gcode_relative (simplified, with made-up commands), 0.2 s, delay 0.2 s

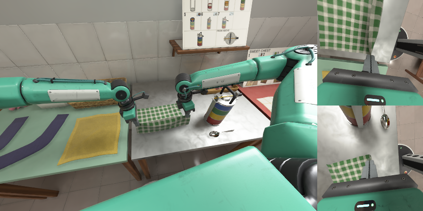R 434 -291 105, -15 -23 -96, -99 12 12, 2. L 461 -11 107, -15 -16 -98, -98 12 13, 2. Base. Camera 131 -25 575, 65 -21 -73, -30 -95 0

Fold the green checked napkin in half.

T1 G91 G1 X40.1 Y-4.4 Z-11.7 A0.5 B2.5 C0.0 S0.0
T2 G91 G1 X41.9 Y-6.0 Z-10.5 A0.5 B2.6 C-0.1 S0.0
